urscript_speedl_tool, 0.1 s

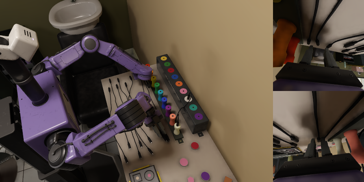R 35 982 507, 43 71 -56, 79 0 61, 20. L -94 965 941, -29 71 65, -92 0 -40, 38. Base. Camera 1006, -8 77 64, 99 10 0

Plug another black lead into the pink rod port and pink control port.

speedl(in_tool([0.002, -0.037, -0.005, 0.00, 0.00, 0.00]), a=5) # right
rq_move(200) # right
speedl(in_tool([0.000, 0.000, 0.000, 0.00, 0.00, 0.00]), a=5) # left
rq_move(151) # left
set_base([0.000, 0.000, 0.00])
